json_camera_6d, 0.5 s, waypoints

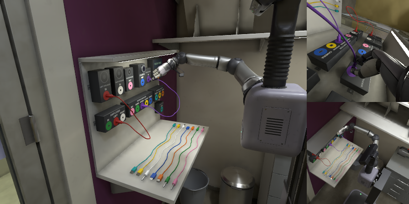R -2 -134 1054, -74 46 49, -41 27 -87, 4, tips 12 28 104, 15 52 105, 6 38 52, -8 36 47. Base. Camera 534, -4 -95 -30
{"arm": {"position": [-0.002, -0.134, 1.054], "rotation": [0.531, 0.848, 0.013, -0.409, 0.269, -0.872], "gripper": 0.004, "thumb": [0.012, 0.028, 0.104], "index": [0.015, 0.052, 0.105], "middle": [0.006, 0.038, 0.052], "ring": [-0.008, 0.036, 0.047]}, "base": [0.000, 0.000, 0.000]}

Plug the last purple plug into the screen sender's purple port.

{"arm": {"position": [-0.005, -0.136, 1.057], "rotation": [0.541, 0.840, 0.041, -0.382, 0.289, -0.878], "gripper": 0.000, "thumb": [0.015, 0.054, 0.092], "index": [0.018, 0.027, 0.094], "middle": [0.006, 0.038, 0.052], "ring": [-0.008, 0.035, 0.047]}, "base": [0.000, 0.000, 0.000]}
